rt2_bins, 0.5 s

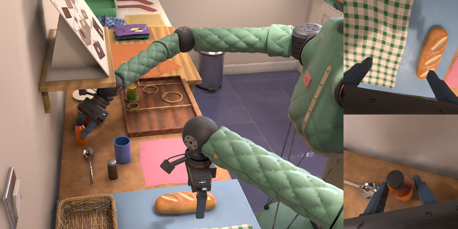R 1010 -53 58, 60 39 -69, 55 -84 0, 52. L 668 429 161, 0 0 -100, 0 -100 0, 110. Base. Camera 850 1158 915, -13 -83 -55, -99 14 2

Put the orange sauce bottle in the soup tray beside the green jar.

0 129 128 128 129 129 128 181 128 128 128 128 128 128 0 128 128 128
